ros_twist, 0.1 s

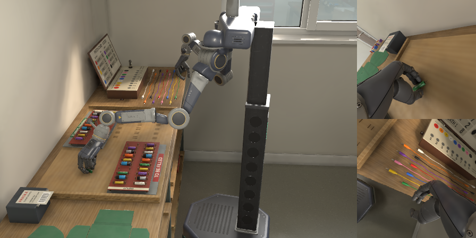R 343 -379 135, -43 0 -90, 90 0 -43, 20, tips 15 30 124, 24 64 125, 6 64 125, -10 40 66, -21 39 59. L 554 543 27, 0 -1 -100, -48 -88 0, 18, tips 15 -31 124, 24 -64 125, 7 -64 125, -10 -40 66, -22 -39 59. Base. Camera -183 1812 965, 23 -87 -44, -97 -25 -1

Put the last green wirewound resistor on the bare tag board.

right_twist: {linear: {x: 0.000, y: 0.000, z: 0.000}, angular: {x: 0.00, y: 0.00, z: 0.00}}
right_gripper: {position: 0.020}
right_thumb: {thumb_x: 0.000, thumb_y: 0.000, thumb_z: 0.000}
right_index: {index_x: 0.000, index_y: 0.000, index_z: 0.000}
right_middle: {middle_x: 0.000, middle_y: 0.000, middle_z: 0.000}
right_ring: {ring_x: 0.000, ring_y: 0.000, ring_z: 0.000}
right_little: {little_x: 0.000, little_y: 0.000, little_z: 0.000}
left_twist: {linear: {x: 0.000, y: 0.000, z: 0.000}, angular: {x: 0.00, y: 0.00, z: 0.00}}
left_gripper: {position: 0.014}
left_thumb: {thumb_x: -0.001, thumb_y: -0.035, thumb_z: 0.000}
left_index: {index_x: 0.000, index_y: 0.031, index_z: 0.000}
left_middle: {middle_x: 0.000, middle_y: 0.040, middle_z: 0.000}
left_ring: {ring_x: 0.000, ring_y: 0.000, ring_z: 0.000}
left_little: {little_x: 0.000, little_y: 0.000, little_z: 0.000}
cmd_vel: {linear: {x: 0.000, y: 0.000}, angular: {z: 0.00}}
